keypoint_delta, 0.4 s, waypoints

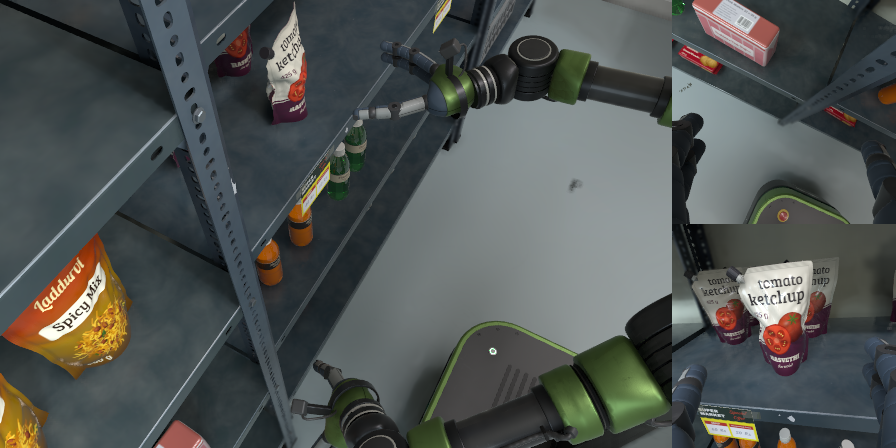R 64 623 677, -94 14 32, 32 0 95, 126, tips 0 -75 145, 12 74 147, -12 74 147. L -35 860 222, -47 86 19, 15 -13 98, 126, tips 0 75 145, 12 -74 147, -12 -74 147. Camera 1665, 0 84 55, 100 0 0

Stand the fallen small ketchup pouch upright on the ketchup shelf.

done
